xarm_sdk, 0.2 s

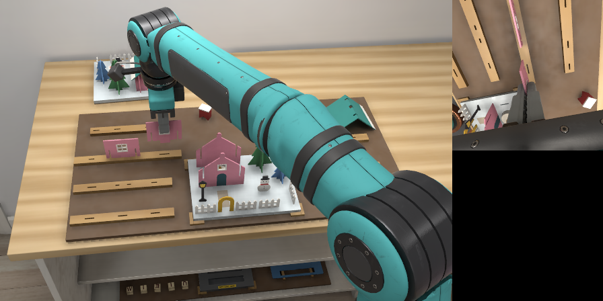R 610 541 110, 1 0 -100, 95 32 0, 2. Camera -108 299 841, 67 10 -73, 18 -98 3
arm.set_servo_cartesian([610.1, 541.2, 109.9, 179.7, 0.1, 108.7])
arm.set_gripper_position(16)

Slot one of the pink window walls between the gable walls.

arm.set_servo_cartesian([605.0, 509.6, 152.9, 179.9, 0.1, 122.3])
arm.set_gripper_position(1)
